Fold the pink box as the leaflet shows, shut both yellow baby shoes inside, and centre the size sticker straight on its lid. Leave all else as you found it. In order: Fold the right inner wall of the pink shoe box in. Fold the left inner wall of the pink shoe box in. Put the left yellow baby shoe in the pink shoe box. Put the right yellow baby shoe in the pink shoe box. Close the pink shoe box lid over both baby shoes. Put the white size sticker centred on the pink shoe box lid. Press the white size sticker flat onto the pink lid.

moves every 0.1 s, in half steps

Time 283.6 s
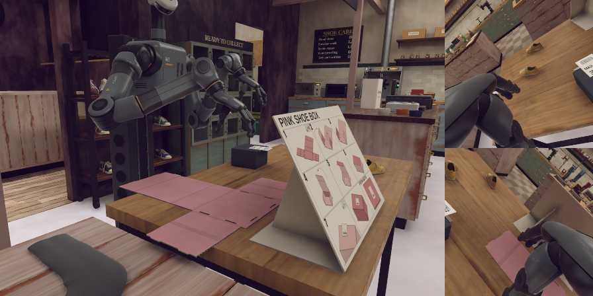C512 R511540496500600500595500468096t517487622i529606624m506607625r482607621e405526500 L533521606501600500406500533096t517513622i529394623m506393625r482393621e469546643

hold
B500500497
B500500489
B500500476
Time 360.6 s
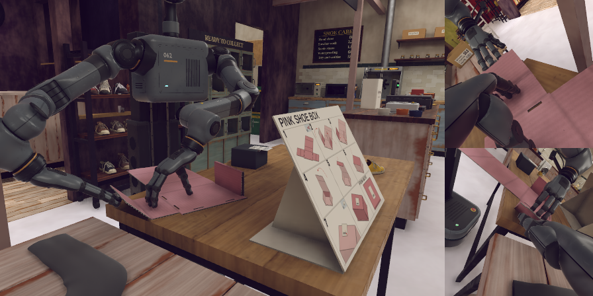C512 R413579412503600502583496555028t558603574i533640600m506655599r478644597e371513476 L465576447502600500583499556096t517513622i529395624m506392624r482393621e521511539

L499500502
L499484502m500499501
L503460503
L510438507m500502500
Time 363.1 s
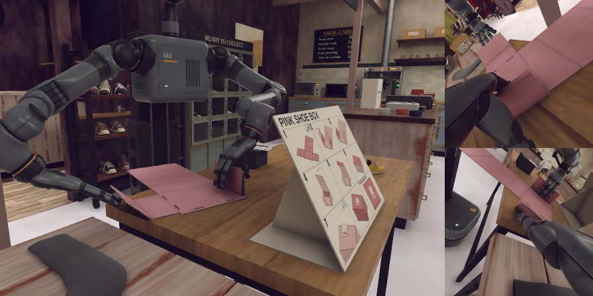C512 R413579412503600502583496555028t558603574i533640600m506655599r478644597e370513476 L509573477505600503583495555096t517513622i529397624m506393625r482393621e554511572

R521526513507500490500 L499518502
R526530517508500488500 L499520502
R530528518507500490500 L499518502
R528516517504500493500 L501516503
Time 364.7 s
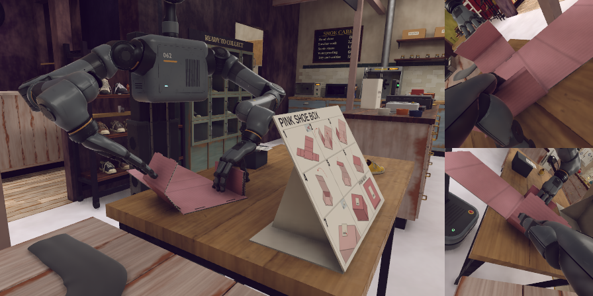C512 R433563425495600496583506555026t558603574i533640600m506650604r478644597e364509479 L509576477503600500583497556096t517513622i529395624m506394625r482393621e553512573

R529492516 Lm500497500
R503502499
R475510479
R451514463 Lm500497500
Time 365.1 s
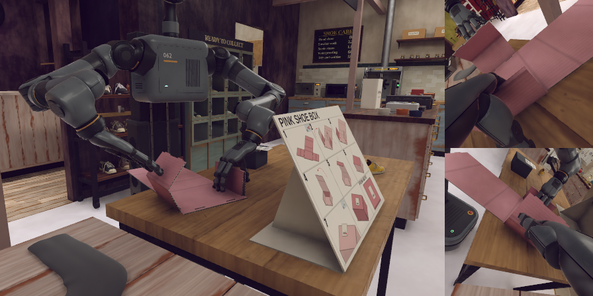C512 R434562426494600496583507555028t558603574i533640600m506655598r478644597e364510479 L509576477503600500583497556096t517513622i529395624m506393625r482393621e553512573

R437510454 Li500498499
R435496454
R444476459m500499502 Li500497499
R467442472m500498503
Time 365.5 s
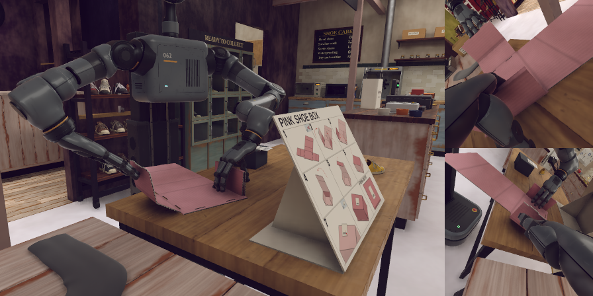C512 R421560418495600496583506556028t558603574i533640600m506655598r478644597e363507478 L509576477503600500583497556096t517513622i529396624m506393625r482393621e553512573

R487424487
R497450495 Li500499500m500496500
R501486498
Lm500497500
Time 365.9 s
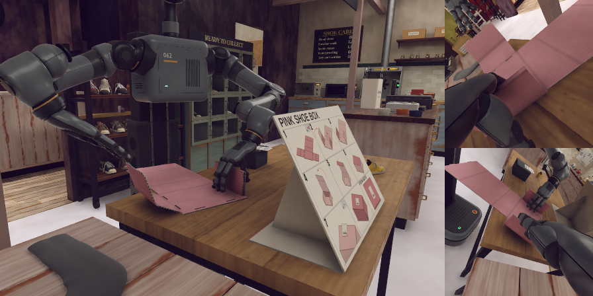C512 R420550416494600496583507556027t558603574i533640600m506653601r478644597e362503477 L509576477503600500583497556096t517513622i529393623m506393625r482393621e553512573

hold
hold
hold
R499502496
R500504494
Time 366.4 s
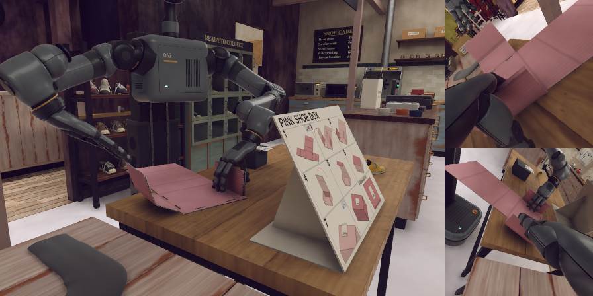C512 R419550416494600496583507555027t558603574i533640600m506653601r478644597e362503477 L509576477503600500583497556096t517513622i529393623m506393624r482393621e553512573

hold
hold
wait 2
Rt512490505i500497503m500497503
Rt522467521i498486513m500488511r501494506
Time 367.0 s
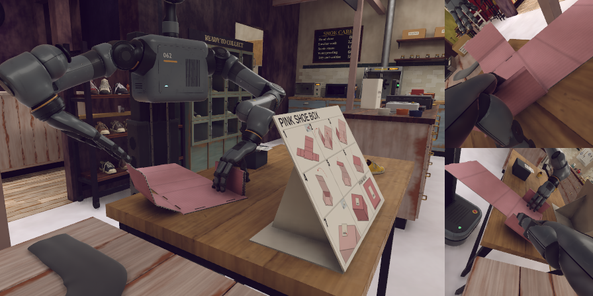C512 R419550416494600496583507555028t560602575i533639601m506653602r478644597e362503477 L509576477503600501583497556096t517513622i529393623m506393624r482393621e553512573

Rt513437539i497477518m500472519r502481516
Rt478415545i497472518m500461519r503476518
Rt441414529i498480511m500470512r503472516
Rt449444513i499488506m500483505r502479509
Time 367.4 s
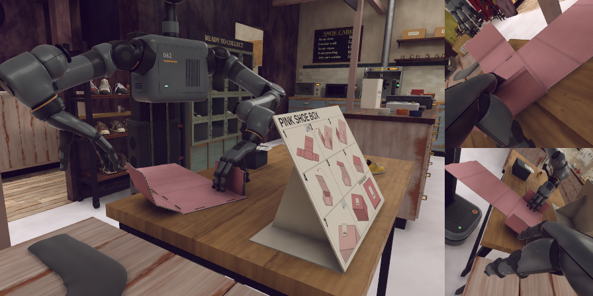C512 R419550416494600496583507556087t540507625i529609622m506613624r481615618e362503477 L509576477503600501583497556096t517513622i529393623m506393624r482393621e553512573

Rt466469499m500492501
Rt487488497
Rt493495498r500499501
hold
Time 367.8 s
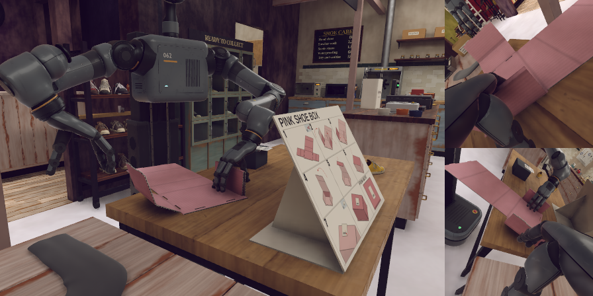C512 R419550416494600496583507555096t518488622i529604624m506607624r482607621e362503477 L509576477503600501583497556096t517513622i529393623m506393624r482393621e553512573

R505504497501500496500t498504501i500497501m500496500r501494500
R517510493509500484500t499510501i499491500m500491500r501489500
R530516491519498475500t500515501i499489500m500488500r501488500
R535518488522498471500t500514500i499490499m500488500r501488500
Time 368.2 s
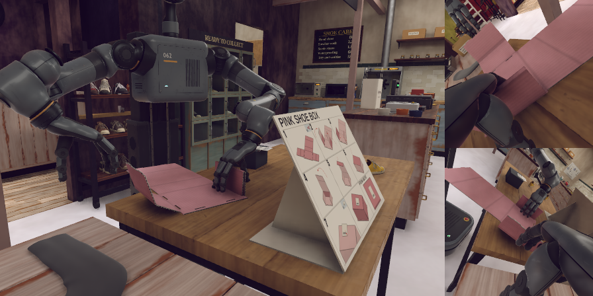C512 R424552415507600505582491556079t517500623i528593625m506597624r483596621e366506475 L509576477503600501583497556096t517513622i529393623m506393624r482393621e553512573

R535518488520500471500t500512500i499490500m500488500r501488500
R535520488521500469500i499494500m500488500r501489500
R537522491521498469500t500505500i499494500m500495500r500495500
R536526493520498471500i500501500r500497500
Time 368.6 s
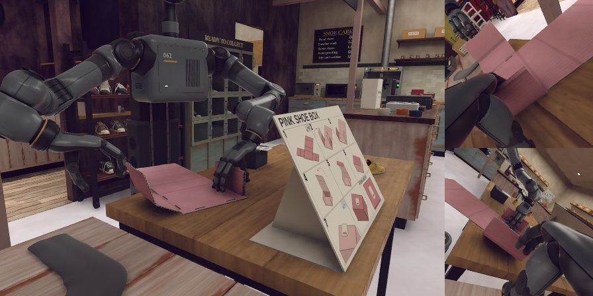C512 R433556414530593520577464553059t517509623i527585625m506585624r484584621e375512471 L509576477503600500583497556096t517513622i529393623m506393624r482393621e553512573

R534532498519500475500t500508500i500497500m500500499
R532540506516500478500t500501500i500499500m500499500
R530544512512500481500t500506500i500495500m500497500
R531536516511500485500t500497500i500499500
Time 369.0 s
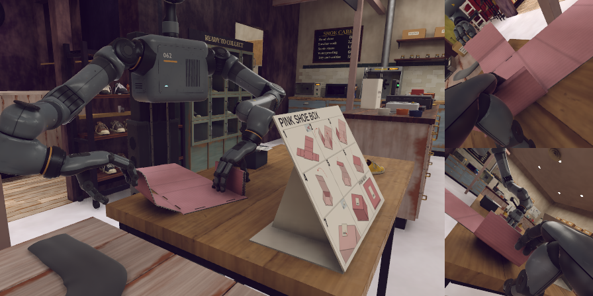C512 R440564417544585530569447548053t517514623i527583625m506584624r484583621e385517470 L509576477503600501583497556096t517513622i529393623m506393624r482393621e553512573

R532522519510500489500i500499500
R535506522507500490500
R534494524505500491500e493512515
R536490524506500494500e491512514
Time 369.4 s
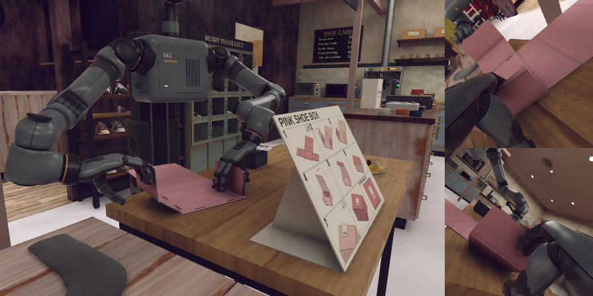C512 R447564422550580534565439545055t517511623i527583625m506583624r484583621e386521472 L509576477503600501583497556096t517513622i529393623m506393624r482393621e553512573

R536492524507500492500e498514512
R536498524508500488500
R537500522509500486500
R537504522511500487500
